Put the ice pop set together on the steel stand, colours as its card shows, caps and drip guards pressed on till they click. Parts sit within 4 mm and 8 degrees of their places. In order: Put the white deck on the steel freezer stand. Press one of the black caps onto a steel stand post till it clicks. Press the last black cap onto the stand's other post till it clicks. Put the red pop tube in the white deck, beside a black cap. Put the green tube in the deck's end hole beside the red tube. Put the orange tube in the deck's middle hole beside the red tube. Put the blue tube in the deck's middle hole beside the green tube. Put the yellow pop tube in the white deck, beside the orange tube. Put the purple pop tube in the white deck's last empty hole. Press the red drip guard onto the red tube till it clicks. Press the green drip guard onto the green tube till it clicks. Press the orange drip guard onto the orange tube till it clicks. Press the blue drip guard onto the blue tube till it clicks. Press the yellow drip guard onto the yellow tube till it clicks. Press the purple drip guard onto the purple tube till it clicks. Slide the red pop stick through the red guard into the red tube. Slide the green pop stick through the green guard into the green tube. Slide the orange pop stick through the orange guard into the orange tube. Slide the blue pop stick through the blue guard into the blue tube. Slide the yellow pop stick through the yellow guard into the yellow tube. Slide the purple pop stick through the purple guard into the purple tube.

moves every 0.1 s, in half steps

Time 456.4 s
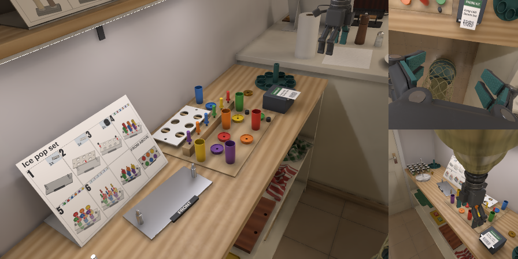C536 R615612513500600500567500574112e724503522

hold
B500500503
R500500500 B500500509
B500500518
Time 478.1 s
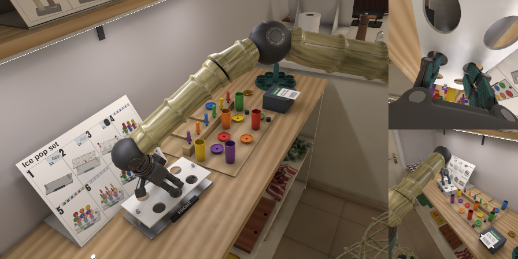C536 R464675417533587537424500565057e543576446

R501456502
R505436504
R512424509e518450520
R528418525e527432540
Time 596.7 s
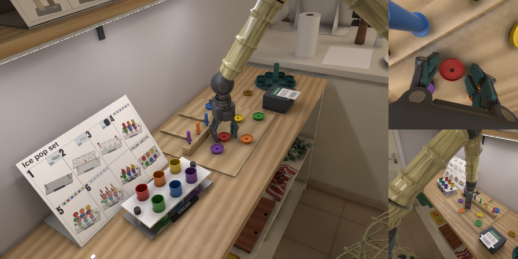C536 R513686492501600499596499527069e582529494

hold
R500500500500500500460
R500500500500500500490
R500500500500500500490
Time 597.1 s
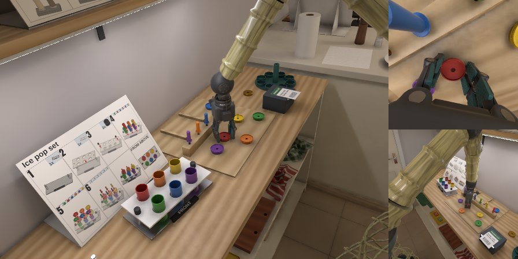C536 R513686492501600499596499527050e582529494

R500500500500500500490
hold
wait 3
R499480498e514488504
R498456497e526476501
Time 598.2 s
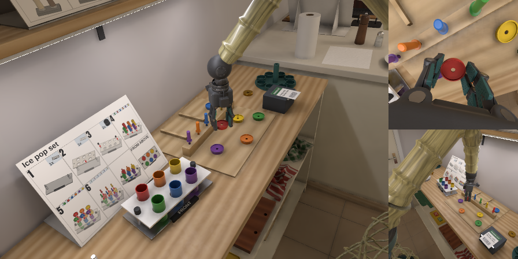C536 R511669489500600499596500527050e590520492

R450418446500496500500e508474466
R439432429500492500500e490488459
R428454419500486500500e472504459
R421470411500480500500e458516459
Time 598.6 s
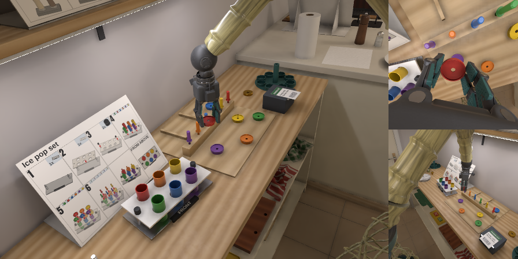C536 R498654475501600500594500533050e589517484

R420484410500476500500e449526460
R420492410498474501500e447532459
R420498410498474501500e445538460
R419500408500474500500e444544458
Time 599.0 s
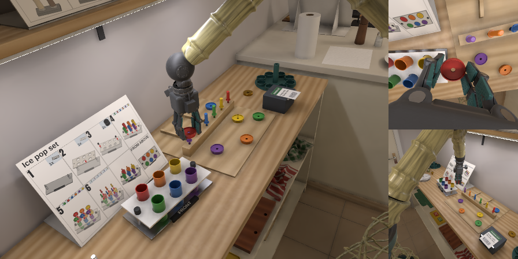C536 R478651452502600500585499552050e577524474

R420502410501474502500
R422502409499472503500
R422500409499474503500
R421502411499476503500e448558449
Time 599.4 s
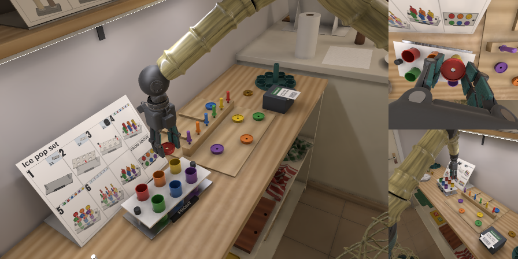C536 R461651432501600500573499568050e564535463

R425506414498478501500e448564449
R428510419500482500500e450568446
R440512431501490502500
R451514443499496503500
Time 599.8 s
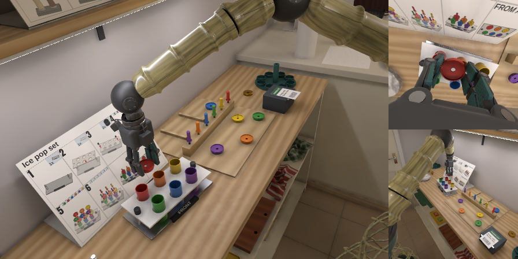C536 R447654416502600500565499576050e553549451

R465516460499498503500
R475518473
R484516484
R492514491
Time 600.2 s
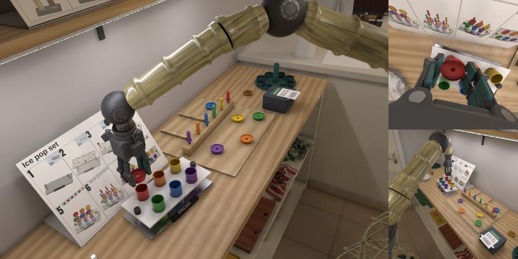C536 R441657410501600500565499576050e549557445

R497512495
R499510498
hold
hold
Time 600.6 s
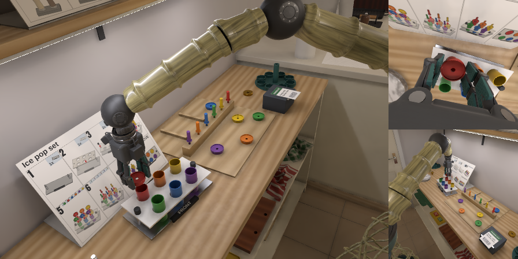C536 R441659410501600500565500576050e548559444

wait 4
R502502499
R502506496
R504508495
R506510494
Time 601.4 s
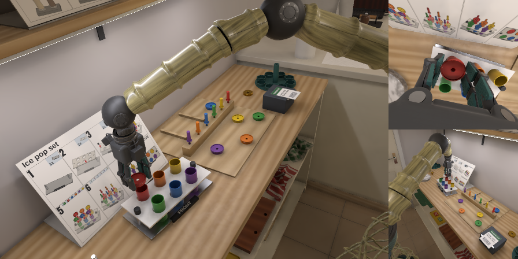C536 R442660409501600500565500576050e548559444

R507508496501500502500
R505508497
R504508495
R506508494
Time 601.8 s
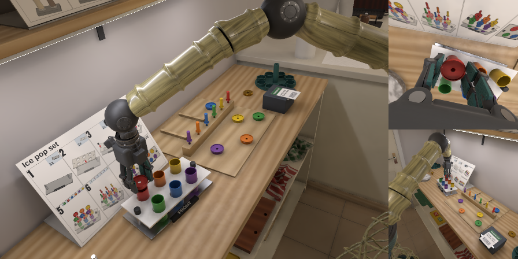C536 R443662408500600500565500576050e549558443

R504508495
R502508499
R500510500
R500510500
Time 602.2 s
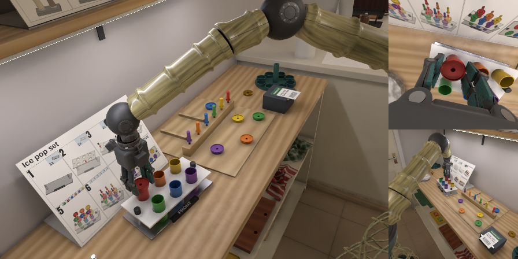C536 R443664408500600500565500576050e548559443

R502510499
R502508499
R500508500
R500508500
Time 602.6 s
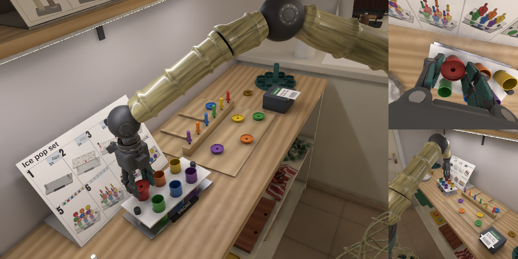C536 R443666408500600500565500576050e548560443

R500510500
R500512500
R500516500
R500520500e497510506
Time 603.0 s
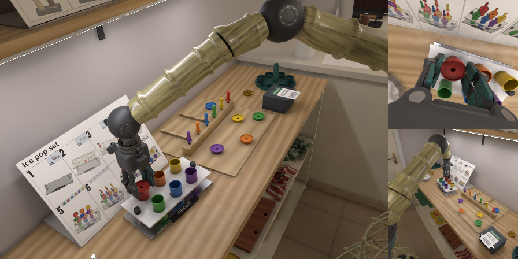C536 R443667408500600500565500576050e548560443

R498502501
R500502500
hold
hold
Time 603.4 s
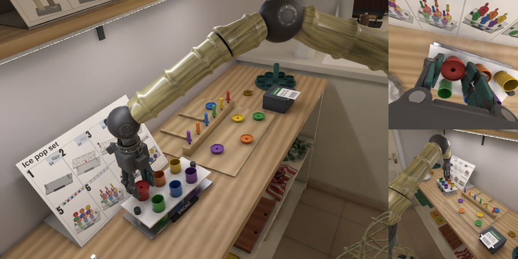C536 R443667408500600500565500576050e548560444

hold
R500502500
R500500500
hold
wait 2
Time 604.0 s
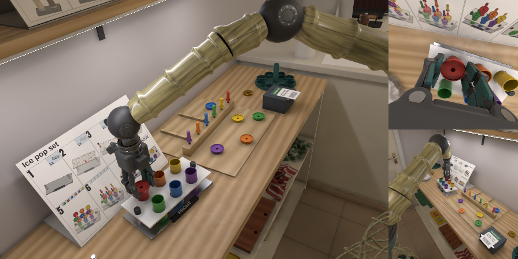C536 R443667408500600500565500576050e548560443

R500500500500500500511
hold
hold
hold
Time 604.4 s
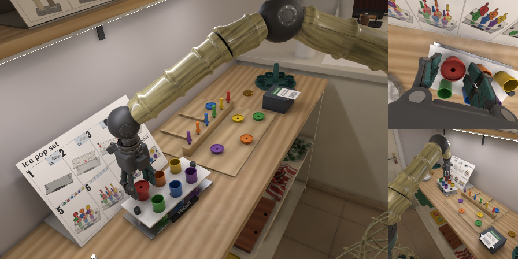C536 R443667408500600500565500576061e548560444

hold
hold
R503480501
R508460507
R526454524
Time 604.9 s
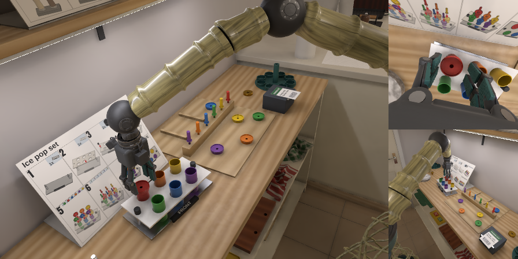C536 R445662409500600500565500576061e549557444

R545466546
R564480567
R576492581e548432572
R583502588e549440578
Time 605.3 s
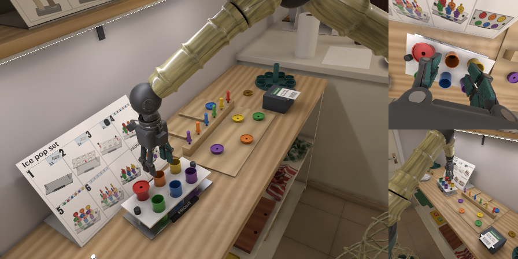C536 R459658424499600500565500576061e558543456

R585506592e550446575
R588508593e553450571
R589508590e553456569
R588508593e555460568
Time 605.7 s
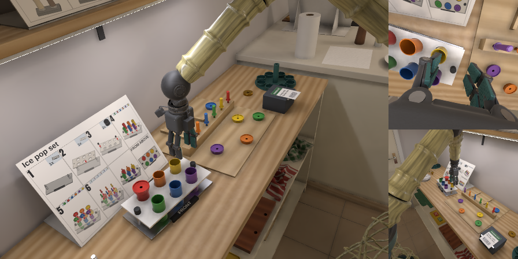C536 R478660444499600500564500576061e570531471

R588508593e556464565
R587510591e557468564
R587510591499500498508e557472564
R587508591e559476563
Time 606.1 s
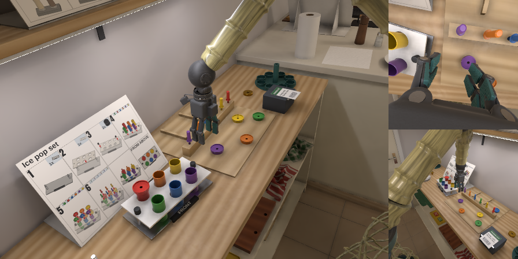C536 R495662462499600499565501576066e582524486

R588508593e563478561
R585508592e563482558
R585508592e563484558
R587508591e565486557
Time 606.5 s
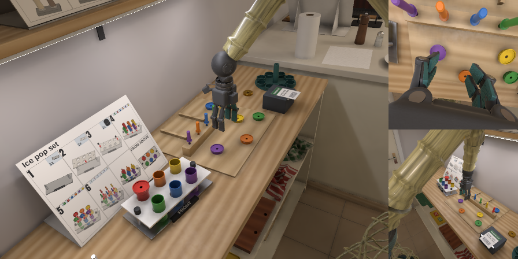C536 R516664485499600499564501576069e597519500

R587508591e570488557
R589510590e570492554
R587510591e571496551
R583512588e570498550
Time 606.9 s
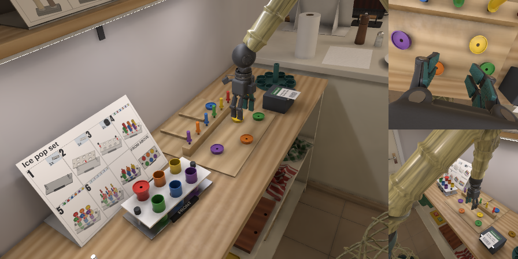C536 R535666505499600499564501576069e613518513

R581514585e566502547
R570518573e552506539
R556520562e540508530
R542520545e524508521
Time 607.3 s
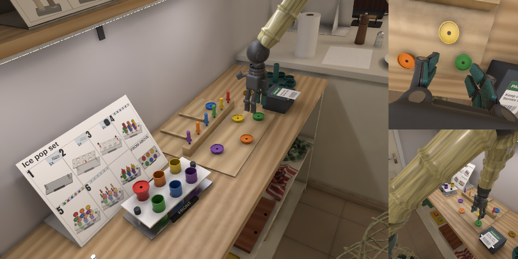C536 R550670520499600499564501576069e626519522

R527518531e512506514
R517518518e500506507
R510516510e495506503
R504512507e494504501
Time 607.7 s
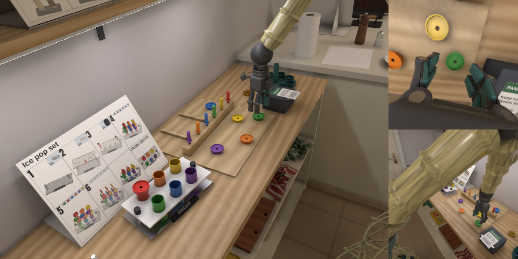C536 R553674524500600499565501576069e628521525

R501508502e494504501
R500504500e496502500
Re497500499
hold
hold
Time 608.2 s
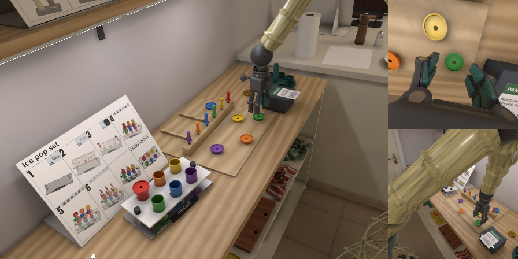C536 R553675525500600499565501576069e627521525

R501518502
R502534503
R500544504e472522507
R499540503e472522504
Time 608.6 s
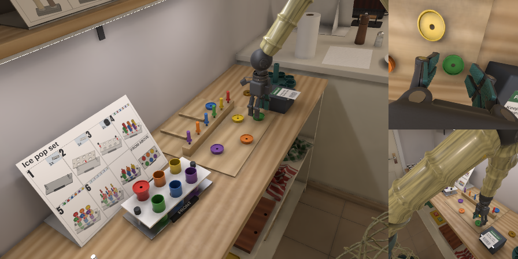C536 R553681525500600499565501576069e623524526

R502532499e476516502
R501520497e484510500
Re491504501
R500502500
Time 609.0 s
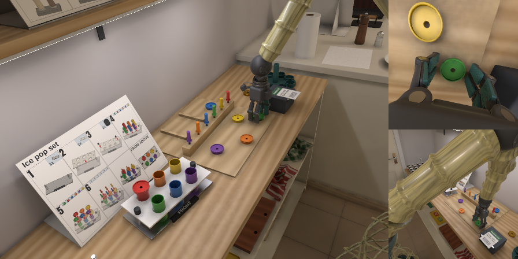C536 R554686525500600499565500576069e619527526

hold
hold
R501498497500500500460
R501498497500500500460
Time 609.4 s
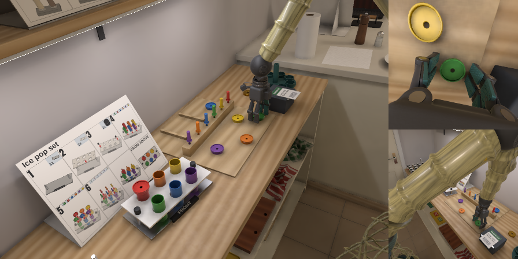C536 R553686525500600499565501576069e619527527

R500500500500500500460
R500500500502500499460
R500500500500500500490
R499500498500500500490
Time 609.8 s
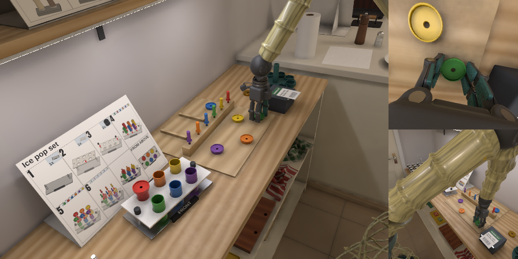C536 R553686525500600500565500576050e619527526

R502500499500500500490
hold
hold
hold
hold
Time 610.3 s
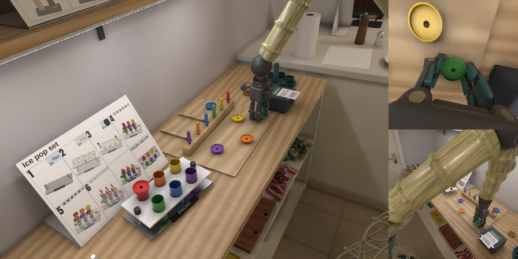C536 R554686525500600499565500576050e619527526

R499478498e518490499
R498454497e533478497
R495434491e542470492
R489422485e545464486
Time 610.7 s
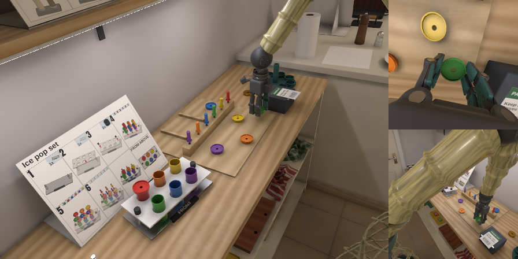C536 R553676524500600500565500576050e625523525

R476410470e537460476
R463406452e523460468
R447418431e497464458
R435436415e470474452
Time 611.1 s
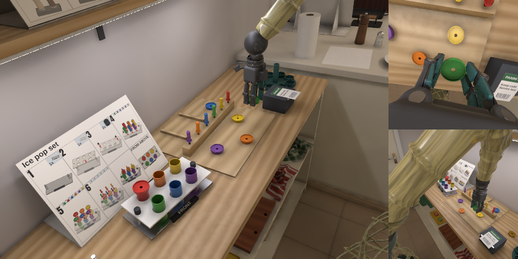C536 R544657513500600500565500576050e629514518

R427458406e450482448
R423476401e438490448
R422488400e428498447
R422494400e427502445
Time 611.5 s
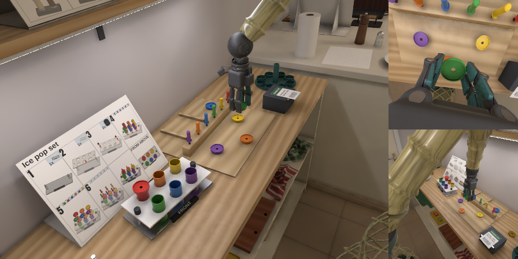C536 R527652491501600500565499576050e616511506

R423500399e426506443
R422502397e428510442
R421500398499500503500e429512441
R421500398e431516440
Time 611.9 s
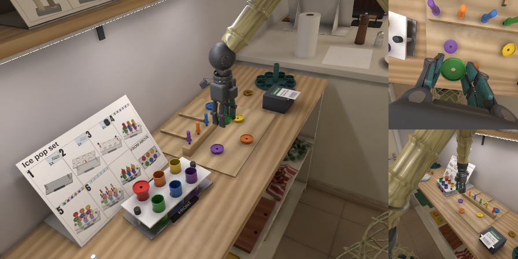C536 R510652469501600500565499576050e599513492

R421500398e432520438
R422500400e435522436
R421500398e437526435
R423502399e439530434
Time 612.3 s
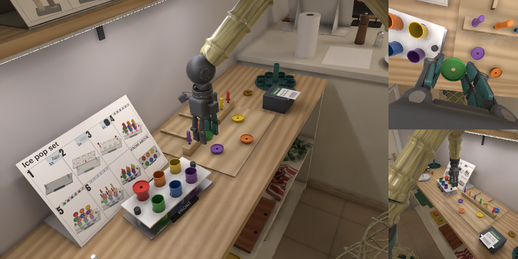C536 R496652449501600500565499576050e584518477

R422502400e441532433
R422500400e443534433
R422500400e445540432
R422502400e446544430
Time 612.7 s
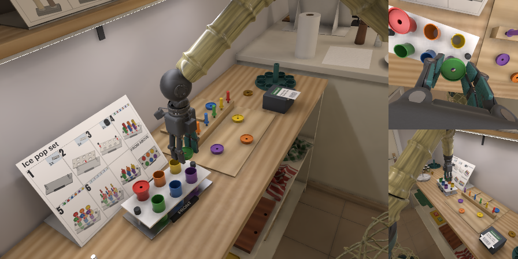C536 R476652424501600500565499576050e571526462

R424504400e448548430
R427506406e451552431
R436512417e456552440
R448516433
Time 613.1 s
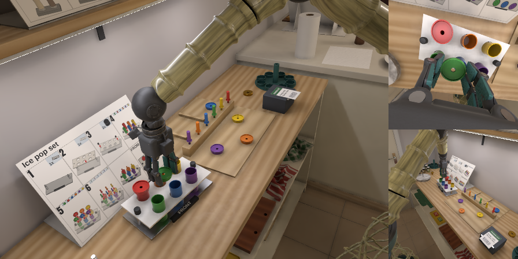C536 R462654404501600500565499576050e560537447

R460516451
R471516466
R484518479
R491516489
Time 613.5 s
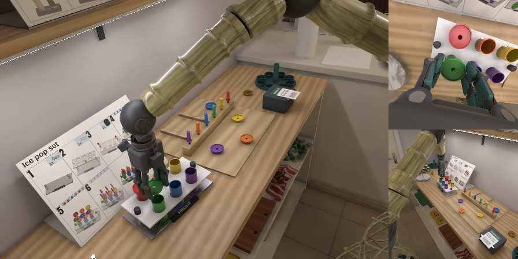C536 R456658398500600500565500576050e555545440

R495512496
R498510497
R499506498
hold
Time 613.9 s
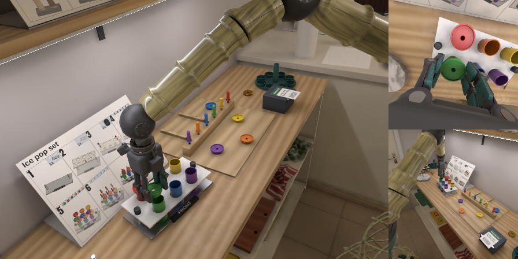C536 R456660397500600500565500576050e554546439

hold
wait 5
R502502499
R503506498
R505508497
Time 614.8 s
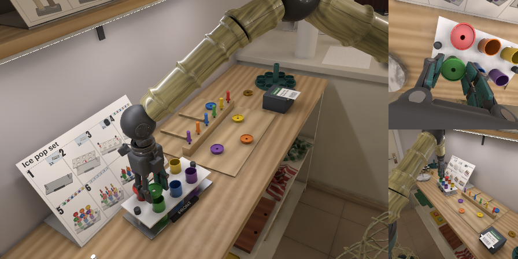C536 R456661397500600500565500576050e554546439

R507510496
R507510496
R504508495
R504508495
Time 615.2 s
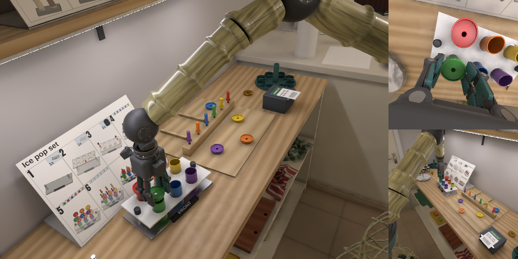C536 R457663396500600500565500576050e554546438

R505510497
R503508498
R500508500
R500510500
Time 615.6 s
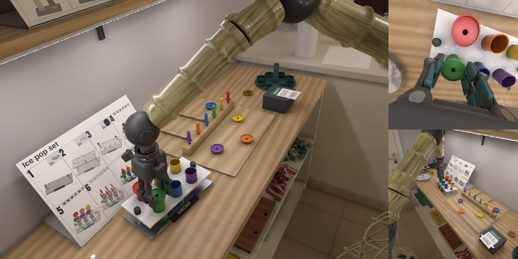C536 R458664395500600500565500576050e554547438

R500510500
R500510500
R500508500
R500508500
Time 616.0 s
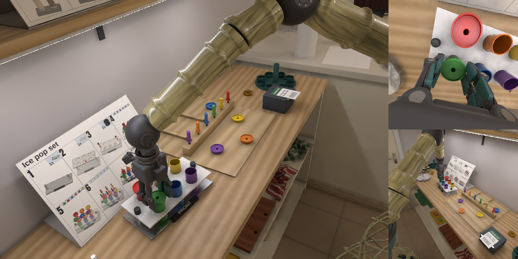C536 R458667395500600500565500576050e553548438

R502510499
R502510499
R500514500
R500518500
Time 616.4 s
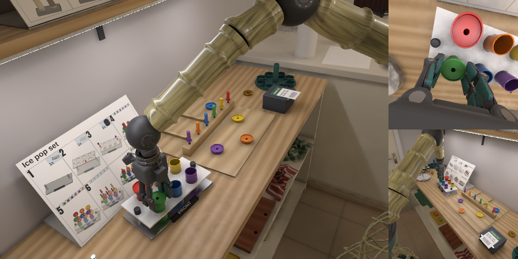C536 R458668395500600500565500576050e553549437

R502520499
R500502500
hold
R500502500
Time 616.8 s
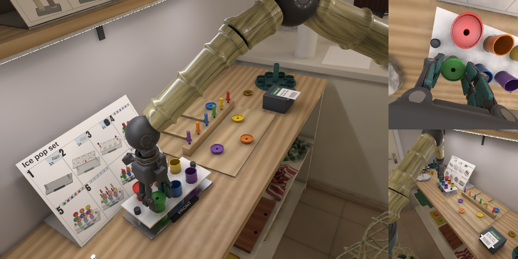C536 R457667396500600500565500576050e553549437

hold
hold
hold
R502502499500500500511
hold
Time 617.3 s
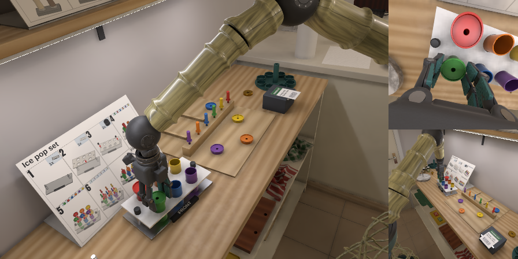C536 R458668396500600500565500576057e553549437

hold
hold
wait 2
R503478501
R507458508
